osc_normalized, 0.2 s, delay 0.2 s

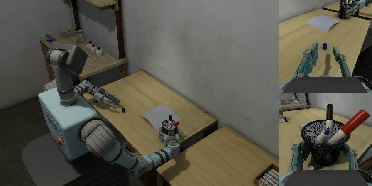R 552 -23 42, 55 76 -34, 81 -59 0, 86. L 437 380 58, 53 -70 -48, -80 -61 0, 46. Camera -245 -869 1139, 47 67 -58, 80 -59 -3

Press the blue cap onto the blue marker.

[0.000, 0.000, 0.000, 0.000, 0.000, 0.000, -0.31, 0.057, -0.076, -0.060, 0.000, 0.000, 0.000, 0.23]
